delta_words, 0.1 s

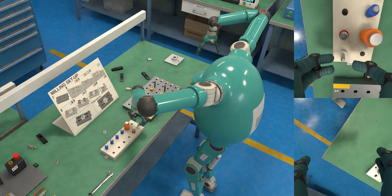R 442 1120 1762, -1 100 0, -100 -1 -6, 126, tips 0 -75 146, 12 74 147, -12 74 147. L -37 1245 1198, 0 100 0, -82 0 58, 31, tips 0 25 129, 12 -23 130, -12 -23 130. Base. Camera 1311, 1 66 75, 100 -1 0

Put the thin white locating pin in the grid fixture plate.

R right 0t500500500i500500500m500500500 L down 18 tipaway 0 open 1t500499499i500499500m500500500 B500500500
